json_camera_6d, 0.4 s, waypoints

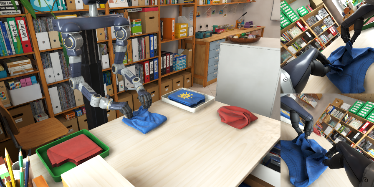R -65 141 1372, 60 78 20, 78 -50 -38, 0, tips 17 39 125, 21 52 126, 8 50 127, -13 47 122, -28 49 110. L 30 95 1471, 21 96 -19, -22 23 95, 0, tips 15 -37 125, 21 -50 126, 5 -50 125, -13 -47 122, -28 -49 109. Base. Camera 717, -5 -92 -38
{"right": {"position": [-0.065, 0.141, 1.372], "rotation": [0.197, -0.382, 0.903, 0.775, -0.503, -0.382], "gripper": 0.000, "thumb": [0.017, 0.039, 0.125], "index": [0.021, 0.052, 0.126], "middle": [0.008, 0.050, 0.127], "ring": [-0.013, 0.047, 0.122], "little": [-0.028, 0.049, 0.110]}, "left": {"position": [0.030, 0.095, 1.471], "rotation": [-0.954, 0.154, -0.258, -0.219, 0.232, 0.948], "gripper": 0.000, "thumb": [0.015, -0.037, 0.125], "index": [0.021, -0.050, 0.126], "middle": [0.005, -0.050, 0.125], "ring": [-0.013, -0.047, 0.122], "little": [-0.028, -0.049, 0.109]}, "base": [0.000, 0.000, 0.000]}

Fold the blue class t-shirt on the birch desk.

{"right": {"position": [-0.072, 0.143, 1.375], "rotation": [0.195, -0.382, 0.903, 0.770, -0.510, -0.382], "gripper": 0.000, "thumb": [0.019, 0.073, 0.107], "index": [0.019, 0.031, 0.116], "middle": [0.005, 0.038, 0.120], "ring": [-0.013, 0.048, 0.122], "little": [-0.028, 0.049, 0.110]}, "left": {"position": [0.030, 0.095, 1.478], "rotation": [-0.953, 0.156, -0.258, -0.214, 0.253, 0.944], "gripper": 0.000, "thumb": [0.019, -0.070, 0.109], "index": [0.019, -0.031, 0.117], "middle": [0.005, -0.042, 0.121], "ring": [-0.013, -0.047, 0.122], "little": [-0.028, -0.049, 0.109]}, "base": [0.000, 0.000, 0.000]}
